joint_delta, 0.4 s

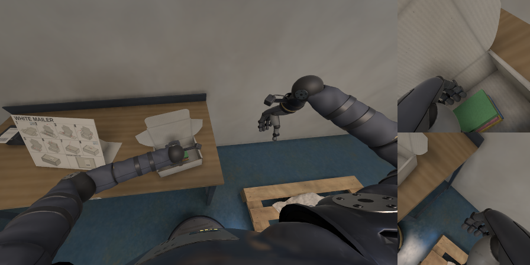R joints 26 75 -22 118 75 -90 33, 406 -374 1074, -42 1 -91, 91 0 -42, 69, tips 15 4 125, 21 88 125, 4 89 125, -13 89 122, -27 91 109. L joints 49 20 -86 95 12 -81 89, 505 21 863, 2 0 -100, -99 -13 -2, 64, tips 15 -7 125, 21 -86 125, 4 -87 125, -12 -87 121, -28 -88 109. Torso joints 814. Base. Head -12 52. Camera 123 -16 1519, 61 -12 -78, -20 -98 0

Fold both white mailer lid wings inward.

R580342452481424493546466t500517500i500485500m500480500r500480500l500486501 L538617570678609441473474t500487500i500514500m500514500r500515500l501513500 T502 B500500500
